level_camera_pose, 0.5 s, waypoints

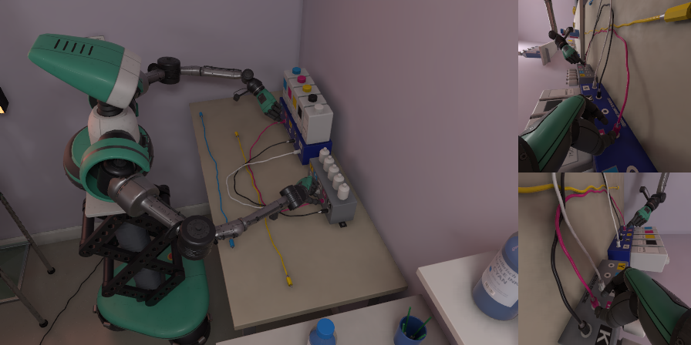R 197 1071 962, 71 69 16, -23 1 97, 10, tips 15 30 125, 15 64 126, 7 45 63, -10 42 56, -22 41 51. L 83 1067 1436, 70 70 8, -11 -1 99, 8, tips 21 -32 124, 15 -65 126, 7 -45 63, -10 -42 57, -22 -42 51. Base. Camera 1138, 0 70 71, 100 1 0
R549768491571569516477501597010t500500500i500500500m500500500r500500500l500500500 L521767609570570508489499599008t500500500i500500500m500500500r500500500l500500500 B500500500

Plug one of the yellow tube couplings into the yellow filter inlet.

R543758482572569506492501600016t500495500i499505500m500499509r500498507l501498506 L511758608567570524468498595016t495507501i500496500m500502508r500501508l501503507
